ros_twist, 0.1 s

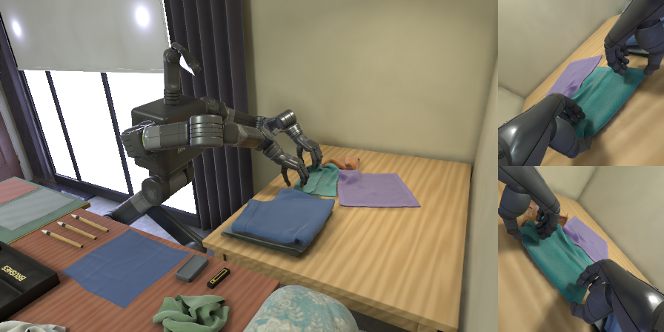R 540 67 816, 8 2 -100, 95 29 9, 33, tips 15 23 125, 21 71 126, 4 71 125, -12 71 121, -28 73 109. L 543 233 817, 10 -3 -99, -95 29 -10, 33, tips 15 -23 124, 21 -71 125, 4 -71 125, -12 -72 122, -28 -73 109. Base. Camera 930 -1066 1413, -42 82 -40, 90 43 -7

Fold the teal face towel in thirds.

right_twist: {linear: {x: 0.000, y: -0.003, z: -0.051}, angular: {x: 0.00, y: 0.00, z: 0.00}}
right_gripper: {position: 0.033}
right_thumb: {thumb_x: 0.000, thumb_y: 0.000, thumb_z: 0.000}
right_index: {index_x: 0.000, index_y: 0.000, index_z: 0.000}
right_middle: {middle_x: 0.000, middle_y: 0.000, middle_z: 0.000}
right_ring: {ring_x: 0.000, ring_y: 0.000, ring_z: 0.000}
right_little: {little_x: 0.000, little_y: 0.000, little_z: 0.000}
left_twist: {linear: {x: 0.002, y: 0.000, z: -0.053}, angular: {x: 0.00, y: 0.00, z: 0.00}}
left_gripper: {position: 0.033}
left_thumb: {thumb_x: 0.000, thumb_y: 0.000, thumb_z: 0.000}
left_index: {index_x: 0.000, index_y: 0.000, index_z: 0.000}
left_middle: {middle_x: 0.000, middle_y: 0.000, middle_z: 0.000}
left_ring: {ring_x: 0.000, ring_y: 0.000, ring_z: 0.000}
left_little: {little_x: 0.000, little_y: 0.000, little_z: 0.000}
cmd_vel: {linear: {x: 0.000, y: 0.000}, angular: {z: 0.00}}
